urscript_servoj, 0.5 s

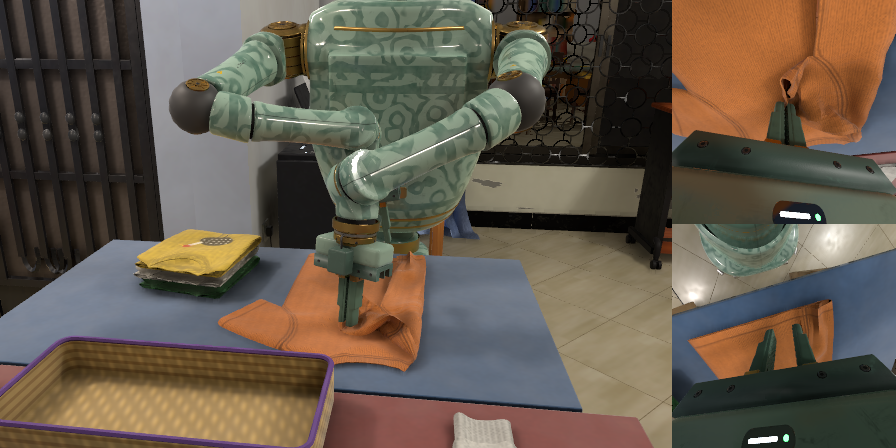R joints 84 22 -106 130 -144 86 -92, 286 -19 53, 0 20 -98, 1 98 20, 24. L joints 89 -3 -108 59 -117 76 -163, 552 -44 20, 12 -6 -99, 46 89 1, 3. Torso joints 292. Base. Camera 1334 49 437, -94 -13 -32, -14 99 0
servoj([1.4746, 0.3893, -1.8586, 2.2729, -2.5175, 1.4942, -1.5977]) # right
rq_move(199) # right
servoj([1.5470, -0.0547, -1.8797, 1.0261, -2.0405, 1.3189, -2.8398]) # left
rq_move(249) # left
set_torso([0.292])
set_base([0.000, 0.000, 0.0000])

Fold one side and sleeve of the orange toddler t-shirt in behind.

servoj([1.5718, -0.0306, -1.8778, 1.0674, -2.0360, 1.3374, -2.8232]) # left
rq_move(250) # left
